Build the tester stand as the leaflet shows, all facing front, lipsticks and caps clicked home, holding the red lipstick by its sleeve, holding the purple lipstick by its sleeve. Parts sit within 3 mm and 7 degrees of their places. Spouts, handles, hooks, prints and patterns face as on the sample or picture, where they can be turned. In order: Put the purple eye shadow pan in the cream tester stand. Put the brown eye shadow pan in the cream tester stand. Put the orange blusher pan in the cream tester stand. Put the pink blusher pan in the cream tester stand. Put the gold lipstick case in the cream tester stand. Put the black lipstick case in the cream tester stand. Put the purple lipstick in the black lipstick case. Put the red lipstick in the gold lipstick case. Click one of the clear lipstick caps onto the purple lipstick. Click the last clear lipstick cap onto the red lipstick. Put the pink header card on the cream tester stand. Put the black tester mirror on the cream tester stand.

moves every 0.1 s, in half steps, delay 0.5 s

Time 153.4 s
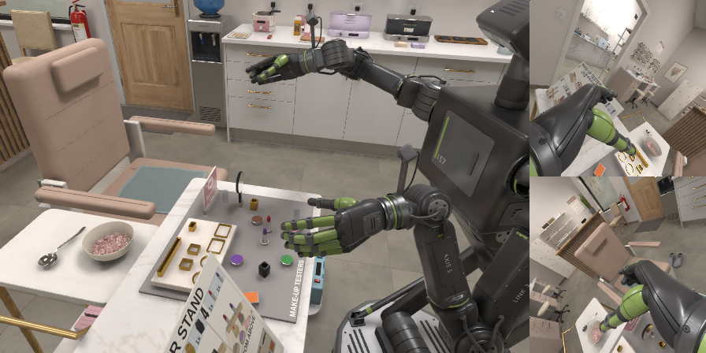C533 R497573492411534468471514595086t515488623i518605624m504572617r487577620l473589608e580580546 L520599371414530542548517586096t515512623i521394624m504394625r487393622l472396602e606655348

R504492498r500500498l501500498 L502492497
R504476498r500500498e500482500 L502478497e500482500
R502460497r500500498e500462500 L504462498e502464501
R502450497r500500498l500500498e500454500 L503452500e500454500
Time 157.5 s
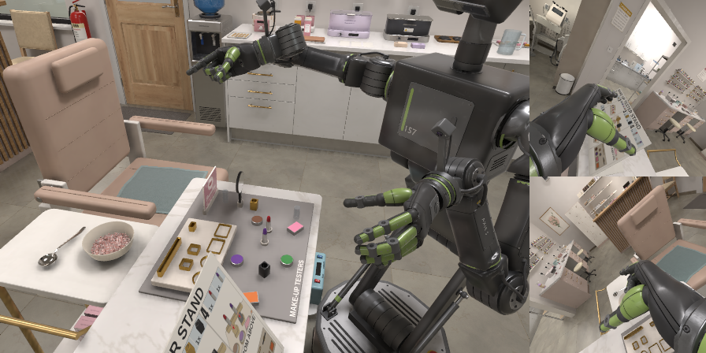C533 R468562454433534434434514574072t515488623i515605624m506543574r490540566l479539559e520569538 L539588354404529502508517598096t515512623i521394624m504394625r487393622l472396602e626644369

R533548452487476469500
R541550448484476464500e500502500
R552550443480474459500
R560544442476474454500
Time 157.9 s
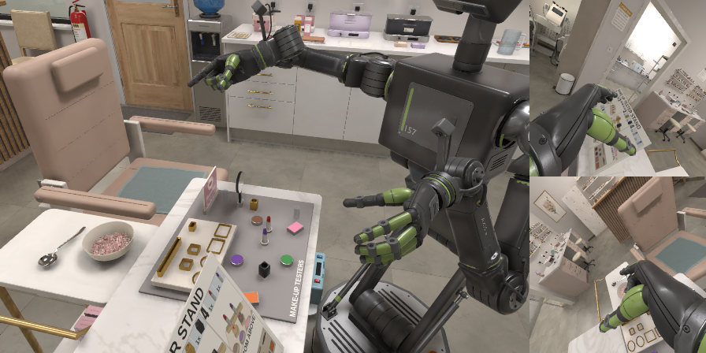C533 R470567449442538428430523568072t515488623i515605624m506543574r490540566l479539559e520570537 L539588354404529502508517598096t515512623i521394624m504394625r487393622l472396602e626644369

R568540440472474449500
R573530441468476444500
R574518442464480440500e497512498
R574504447460484435500e500514500
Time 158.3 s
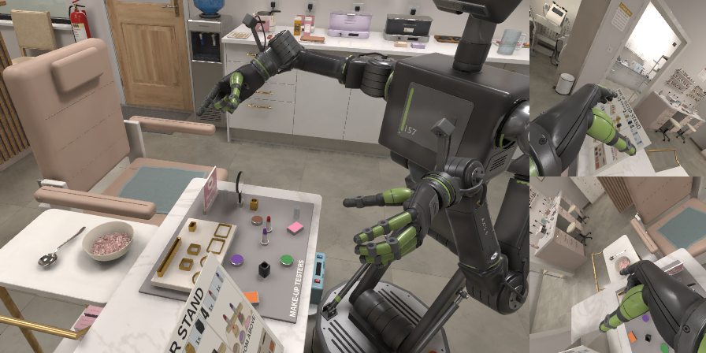C533 R477578438465541416428545552072t515488623i515606624m506543574r490540566l479539559e519571537 L539588354404530502508517598096t515512623i521394624m504394625r487393622l472396602e626644369

R569490450458488431500e498512499
R558478455457494429500
R543464459457500426500
R524456466454506422500e500520497
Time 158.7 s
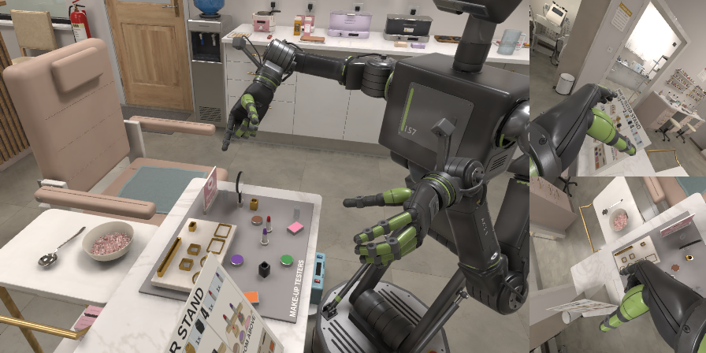C533 R492587425496530405444578527072t515488623i515606624m506543574r490540566l479539559e519574536 L539588354404529502508517598096t515512623i521394624m504394625r487393622l472396602e626644369

R505452472456514420500e501516498
R484452477457520419500e500514497
R469458478459524415500e497520491
R455466481463528413500e495518489
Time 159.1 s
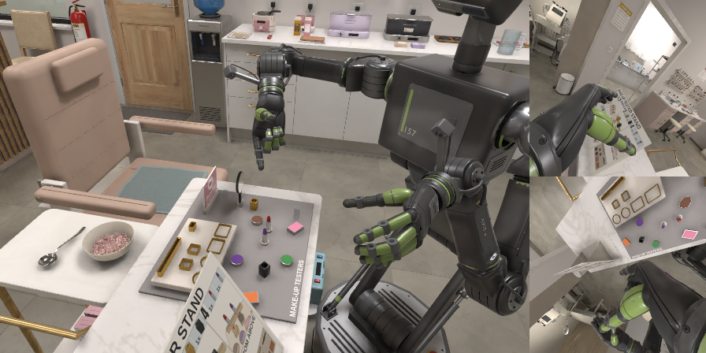C533 R506585414511497401489599495072t515488623i515606624m506543574r490540566l479539559e519577535 L539588354405530502508517598096t515512623i521394624m504394625r487393622l472396602e626644369

R445478481469532412500e491508482
R438498484474536411500
R435518489479538412500
R439538494485538414500e490508479
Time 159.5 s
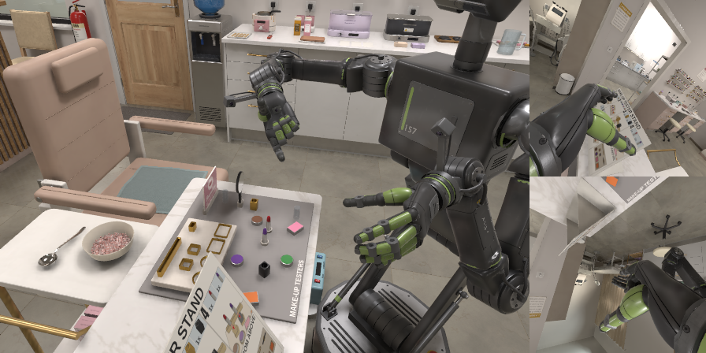C533 R507574408489463408543582462072t515488623i515606624m506543574r490540566l479539559e518581535 L539588354404529502507517598096t515512623i521394624m504394625r487393622l472396602e627643369

R444560500491540415500e492512477
R452578506498540418500
R463590511502540423500
R477596516508538430500
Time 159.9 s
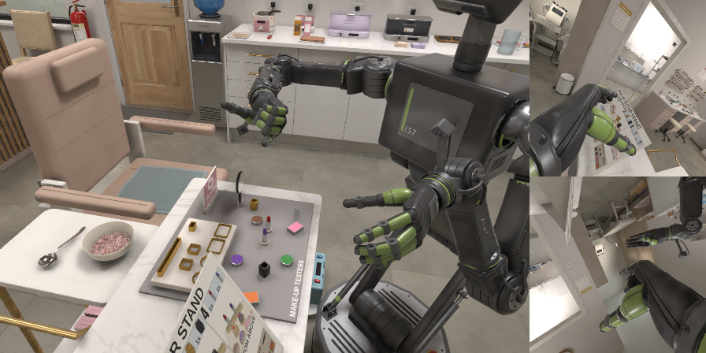C533 R492570405443466425569530434072t515488623i515606624m506543574r490540566l479539559e517583531 L539588354405530502508517598096t515512623i521394624m504394625r487393622l472396602e626644369

R491598520511536435500
R502592526514534441500
R512588528517532448500
R519580528518528454500
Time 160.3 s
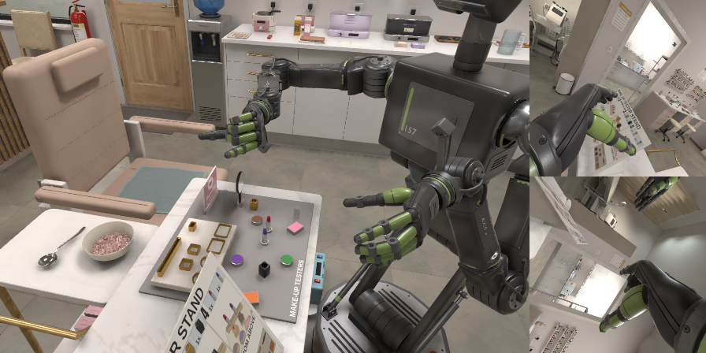C533 R478584405415507448551485415072t515488623i515606624m506543574r490540566l479539559e515585527 L539588354404529502508517598096t515512623i521394624m504394625r487393622l472396602e626643369

R525570527517524458500
R525558527517520465500
R524546524515518471500
R522536520513514478500
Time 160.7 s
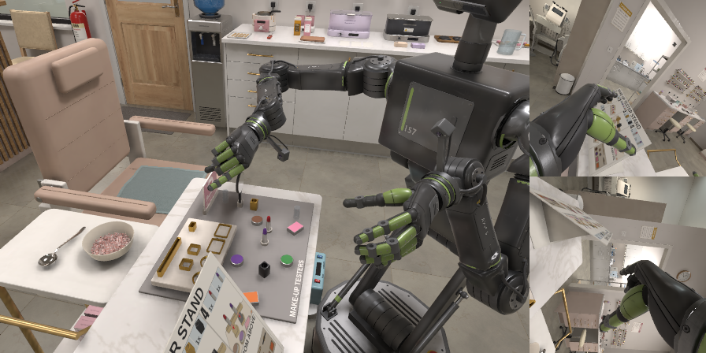C533 R475607410419552473515474405072t515488623i515606624m506543574r490540566l479539559e513585523 L539588354404530502508517598096t515512623i521394624m504394625r487393622l472396602e627644369

R519526515509510484500
R512516511507506490500
R508506506503504495500
hold
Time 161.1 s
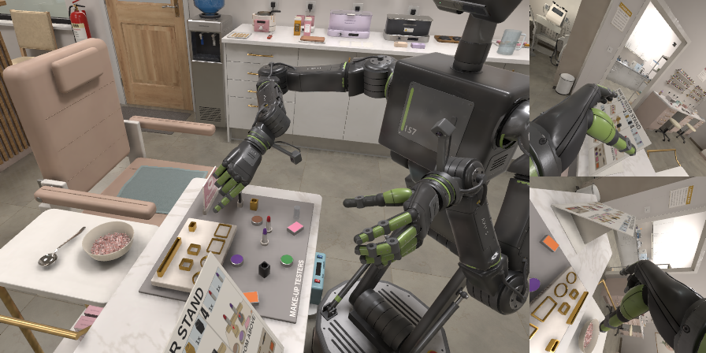C533 R480624417437577495491486401072t515488623i515606624m506543574r490540566l479539559e513586520 L539588354404529502508517598096t515512623i521394624m504394625r487393622l472396602e627644369

hold
hold
hold
hold
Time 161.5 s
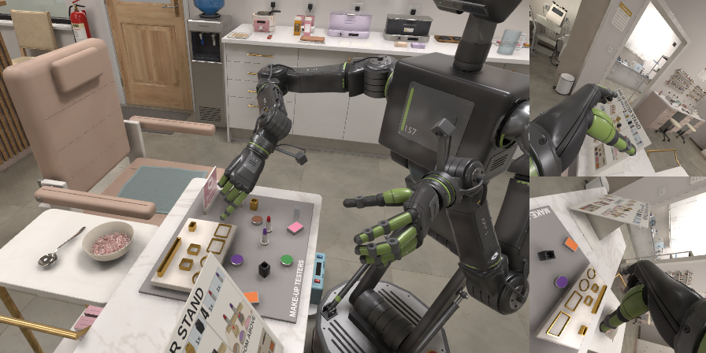C533 R484631421448585505482495402072t515488623i515606624m506543574r490540566l479539559e512587519 L539588354404529502508517598096t515512623i521394624m504394625r487393622l472396602e627644369

R503496500
R504494501e498492499
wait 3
R502494497t500509502i500491502
R503492495t500512501i500489501
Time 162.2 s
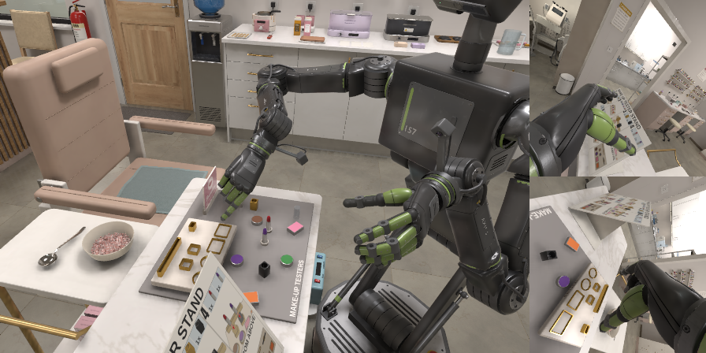C533 R484631421448585506481495402072t515488623i515606624m506543574r490540566l479539559e512587519 L539588354404529502508517598096t515512623i521394624m504394625r487393622l472396602e627644369

R507504490t500512501i500487501
R510520485t500511500i500489500
R513532482t500511500i500488500
R513534482t500511500i500488500
R510536485t500511500i500495500
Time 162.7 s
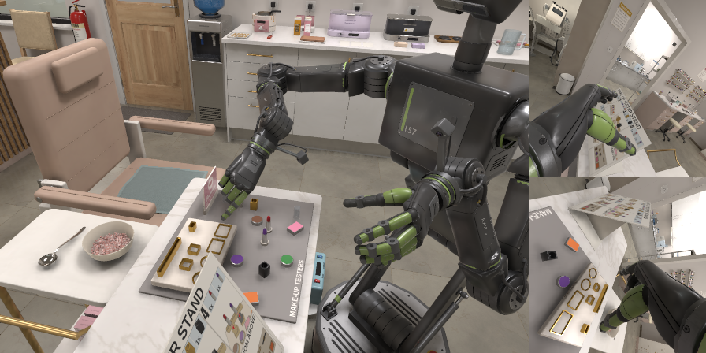C533 R484631421448585506481495402069t515490624i515603625m506543574r490540566l479539559e512586519 L539588354404529502508517598096t515512623i521394624m504394625r487393622l472396602e626644369

R510536490t500503500i500495500
R506534495t500502500
R505534496t500502500
R504534498t500499500
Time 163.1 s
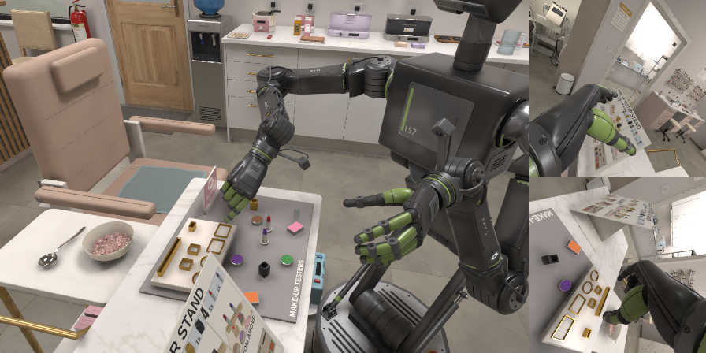C533 R486634418448585506481495402045t515505625i516586626m506543574r490540566l479539559e512588516 L539588354404529502508517598096t515512623i521394624m504394625r487393622l472396602e626644369

R503536500t500506499i500492499m500500499r500500499
R502538501t500501500i500499500m500500501r500500499
R502540501t500508499i500494499m500500499l500500499e502512494
R503540500t500499500i500504500m500500501r500500501l501500500e502512494
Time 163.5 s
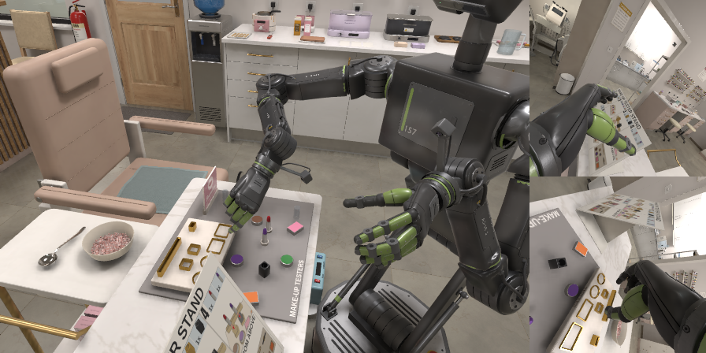C533 R487643416448585506481496402033t515513625i516578625m506543574r490540566l479539559e512593513 L539588354404529502508517598096t515512623i521394624m504394625r487393622l472396602e626644369

R503538500r500500501l500500501e505518493
R503536502
R502528501
R502514501
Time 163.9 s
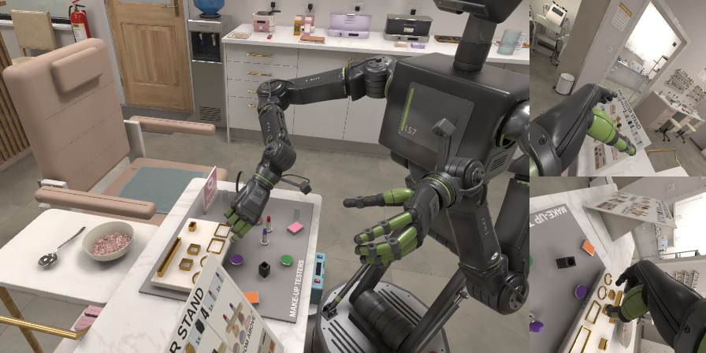C533 R487651415448585506481495402026t515517624i516573625m506543574r490540566l479539559e513597512 L539588354404529502508517598096t515512623i521394624m504394625r487393622l472396602e626644369

hold
R503498500
hold
R503500500
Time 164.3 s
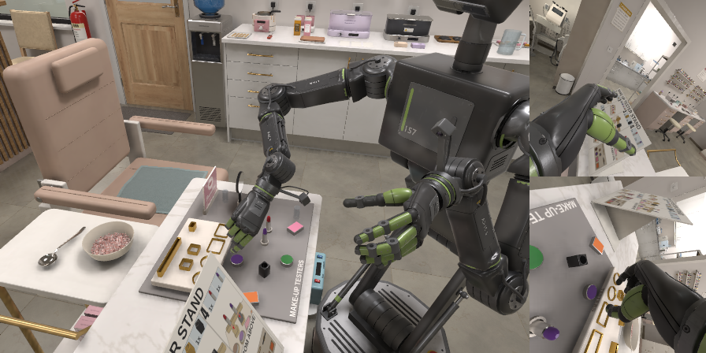C533 R487660415448585506481495402028t515517624i516577625m506543574r490540566l478539560e514601511 L539588354404529502508517598096t515512623i521394624m504394625r487393622l472396602e626644369

R503514500500498500500
R504530501
R506542499
R507548500498498499500
R504540501
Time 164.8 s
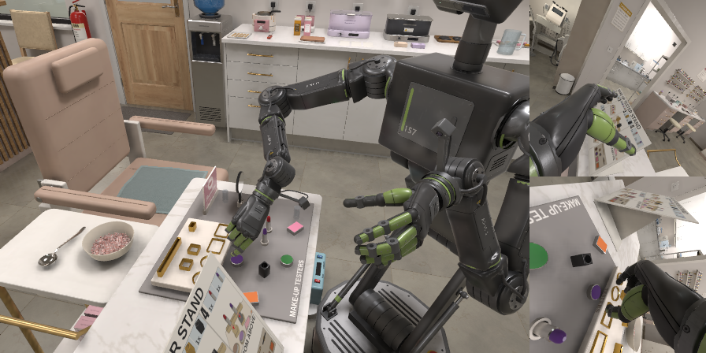C533 R487662415448585506481495402029t515516624i516577625m506543574r490540566l478539560e514602511 L539588354404529502508517598096t515512623i521394624m504394625r487393622l472396602e626644369

R502526501
R503512500
hold
hold
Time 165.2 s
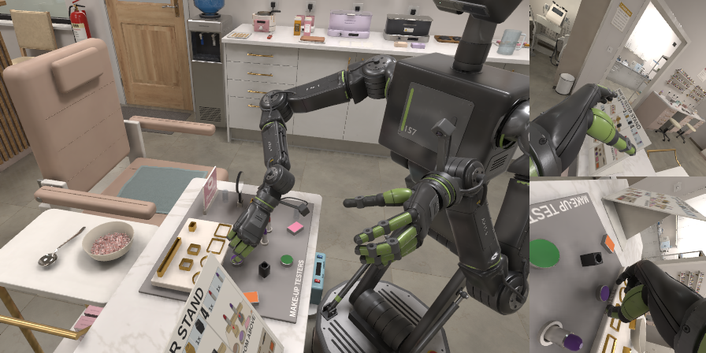C533 R488669415448586506482495402029t515516624i516577625m506543574r490540566l478539560e515605510 L539588354404529502508517598096t515512623i521394624m504394625r487393622l472396602e626644369

Rt500505500i500496500
hold
Rt500505500
Rt500504500i500496500
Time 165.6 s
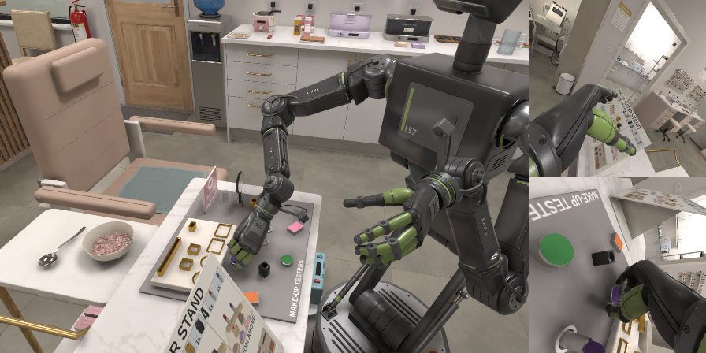C533 R488675415449586505482495402029t515516624i516577625m506543574r490540566l478539560e517609510 L539588354404529502508517598096t515512623i521394624m504394625r487393622l472396602e626644369

Rt500503500
Rt500499500i500499500
Rt501510498i501490498m500500499r500500499l501500499
Rt502524493i503477493m500500497r500500497l501500497
Rt503535487i504468487
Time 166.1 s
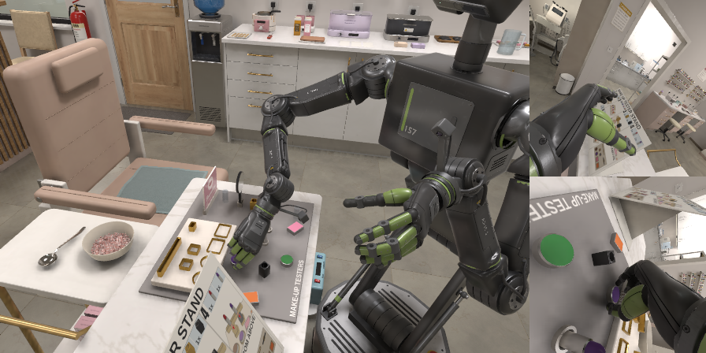C533 R488675415449586505482495402023t515521624i516574625m506543574r490540566l478539560e517609510 L539588354404529502508517598096t515512623i521394624m504394625r487393622l472396602e626644369

Rt503531489i504471489m500500497r500500497l501500497
Rt503528491i501472490m500500497r500500497l501500498
Rt507526491m500500497r500500497l501500498
Rt509525492i496474491m500500497r500500497l500500498
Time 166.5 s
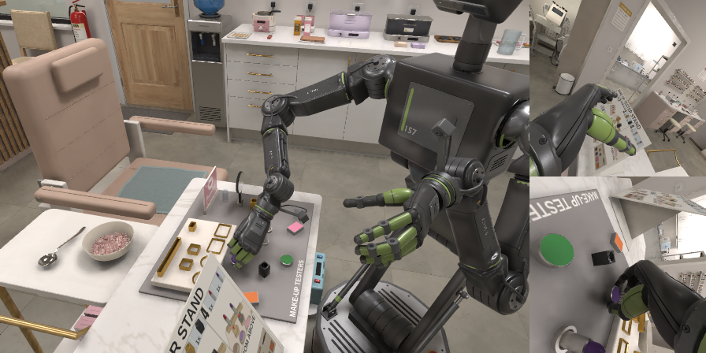C533 R488675415449586505482495402018t516524624i516570625m506543574r490540566l479539559e517609510 L539588354404529502508517598096t515512623i521394624m504394625r487393622l472396602e626644369

R502498501t508520494i497480494m500500497r500500497l500500498
R500486500t505516496i498484496m500500497l500500498
R500470500t502512497i500489497m500500497r500501497l500501498
R497452498t499508498i501492498m500500497l500501498
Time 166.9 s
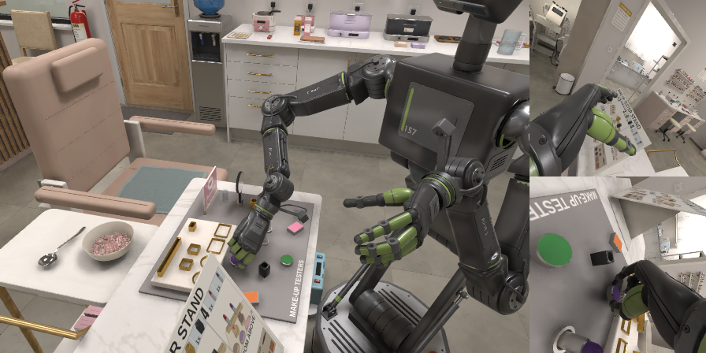C533 R488675415449586505482495402014t512527623i522569625m506543570r490540562l479539556e517608510 L539588354404529502508517598096t515512623i521394624m504394625r487393622l472396602e626644369

R488442496t498505499i501495499m500501498
R458452487t498504499i501496499r500502499l500501499e484466489
R430470481t499507499i501493499e484470474
R423486478t500509498i502490498e487480466
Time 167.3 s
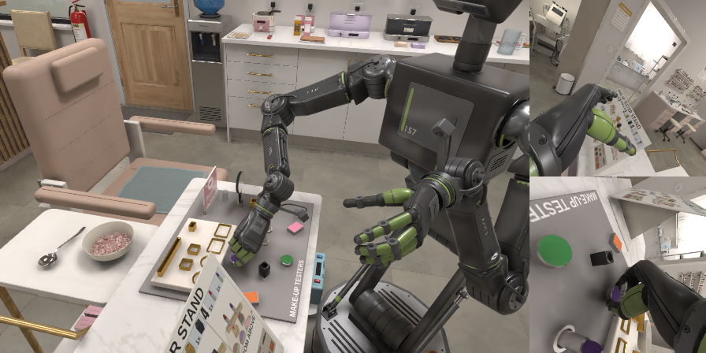C533 R488673415449586505482495402016t518525624i514569625m506543566r490540559l479540553e516608510 L539588354404529502508517598096t515512623i521394624m504394625r487393622l472396602e626644369

R435496481t500513497i502487497r499501499e492488470
R464508489e498500479
R490516498m500501499e502510487
R502514501e502508494
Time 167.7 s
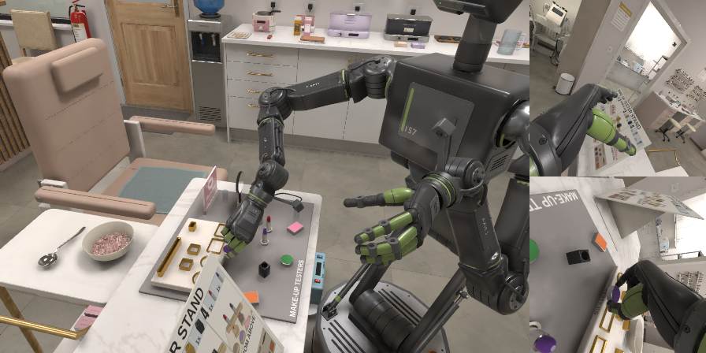C533 R482663413449586505482495402018t517525624i515570625m506544563r490541557l478541551e514602510 L540588354404529502507517598096t515512623i521394624m504394625r487393622l472396602e626644369

hold
Rt500512498
hold
R503498500i502488498
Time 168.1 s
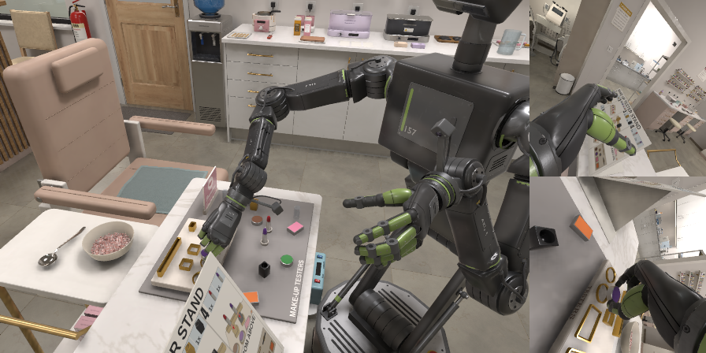C533 R470664410449586505482495402017t516525624i515570625m506544563r490543556l478541551e512600504 L539588354404529502508517598096t515512623i521394624m504394625r487393622l472396602e626644369

R503502500t499510497i501490498
R503506500500500503500t499508498i501492499
R503508500t499506499i500494499m500500501
R504508498500500503500t500504499i501495499m500499502r500500501l500500501
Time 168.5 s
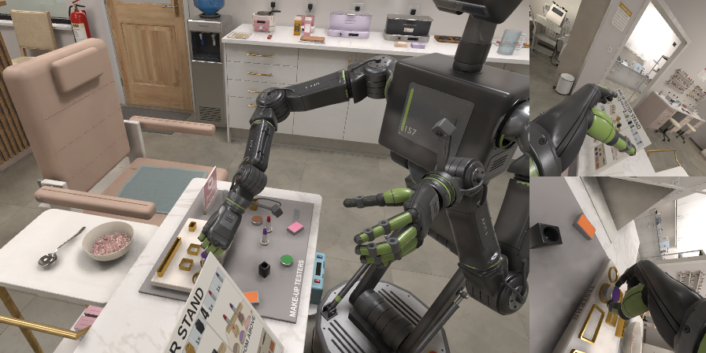C533 R470666410449586505482495402018t516525624i515570625m506545563r490543556l478541551e512600503 L539588354404529502508517598096t515512623i521394624m504394625r487393622l472396602e626644369

R504510498t500503499i500496499m500499503r500500502l501500502
R503510500t500502500i500497500
R502506501t500501500i500499500m500500499r500500499l500500499
Rt500499500i500501500
